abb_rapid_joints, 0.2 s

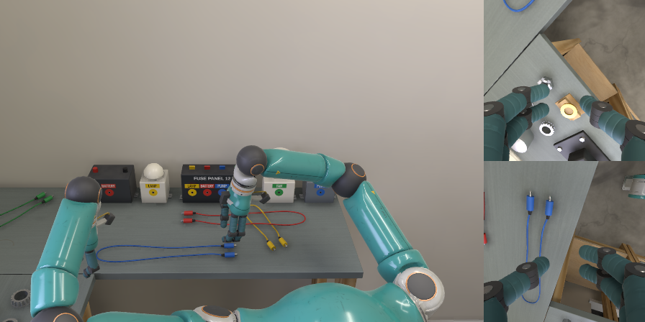R joints 149 27 -58 90 -78 99 94, 403 147 146, 16 22 -96, -98 -10 -18, 32, tips 0 -25 146, 12 24 147, -12 24 147. L joints 98 139 -42 111 -66 98 -136, 359 511 134, 16 18 -97, -81 -54 -24, 32, tips 0 25 146, 12 -24 147, -12 -24 147. Torso joints 233. Base. Camera -527 326 905, 84 -20 -50, -22 -98 1
T_ROB_R: MoveAbsJ [148.6,27.4,-57.6,90.0,-78.1,99.1,93.6], vmax, fine, tool0;
T_ROB_R: g_MoveTo 31.5;
T_ROB_R: Set_thumb [0.0,-24.9,145.6];
T_ROB_R: Set_index [11.5,23.7,146.8];
T_ROB_R: Set_middle [-11.5,23.7,146.8];
T_ROB_L: MoveAbsJ [98.1,138.7,-41.5,110.8,-65.5,97.7,-135.6], vmax, fine, tool0;
T_ROB_L: g_MoveTo 32.4;
T_ROB_L: Set_thumb [0.0,25.4,145.9];
T_ROB_L: Set_index [11.5,-24.1,146.9];
T_ROB_L: Set_middle [-11.5,-24.1,146.9];
Set_torso [233.1];
Set_base [0.0,0.0,0.0];

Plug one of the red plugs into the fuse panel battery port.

T_ROB_R: MoveAbsJ [148.6,27.3,-57.6,89.9,-78.1,99.1,93.5], vmax, fine, tool0;
T_ROB_R: g_MoveTo 31.9;
T_ROB_R: Set_thumb [0.0,-25.2,144.9];
T_ROB_R: Set_index [11.5,24.0,146.9];
T_ROB_R: Set_middle [-11.5,24.0,146.9];
T_ROB_L: MoveAbsJ [98.1,138.7,-41.6,110.7,-65.5,97.7,-135.7], vmax, fine, tool0;
T_ROB_L: g_MoveTo 32.6;
T_ROB_L: Set_thumb [0.0,25.4,146.0];
T_ROB_L: Set_index [11.5,-24.2,146.4];
T_ROB_L: Set_middle [-11.5,-24.2,146.4];
Set_base [10.8,22.0,-1.7];
